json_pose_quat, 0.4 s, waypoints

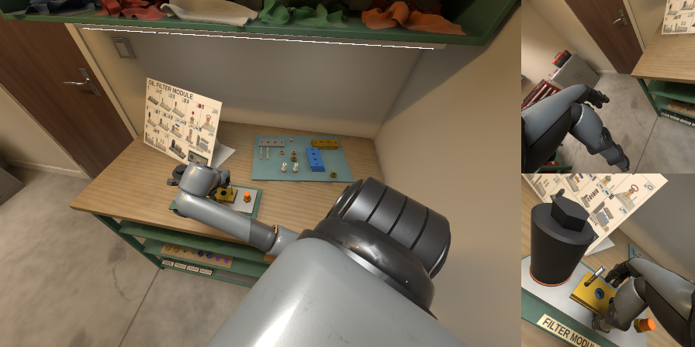R 496 -271 61, 0 1 -100, 51 -86 0, 68, tips 17 4 124, 27 89 125, 6 89 125, -13 41 60. L 542 272 254, 0 0 -100, -100 0 0, 96, tips 17 13 122, 29 -106 123, 6 -107 125, -18 -107 121. Base. Head -48 48. Camera 103 -58 623, 45 -50 -74, -74 -67 0
{"right": {"position": [0.496, -0.271, 0.061], "rotation": [0.003, -0.964, -0.265, -0.003], "gripper": 0.068, "thumb": [0.017, 0.004, 0.124], "index": [0.027, 0.089, 0.125], "middle": [0.006, 0.089, 0.125], "ring": [-0.013, 0.041, 0.060]}, "left": {"position": [0.542, 0.272, 0.254], "rotation": [0.000, 0.707, -0.707, 0.000], "gripper": 0.096, "thumb": [0.017, 0.013, 0.122], "index": [0.029, -0.106, 0.123], "middle": [0.006, -0.107, 0.125], "ring": [-0.018, -0.107, 0.121]}, "base": [0.000, 0.000, 0.000], "head": [-0.839, 0.839]}

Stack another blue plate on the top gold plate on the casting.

{"right": {"gripper": 0.080, "thumb": [0.017, -0.002, 0.123], "index": [0.028, 0.095, 0.125], "middle": [0.006, 0.095, 0.124], "ring": [-0.013, 0.040, 0.066]}}
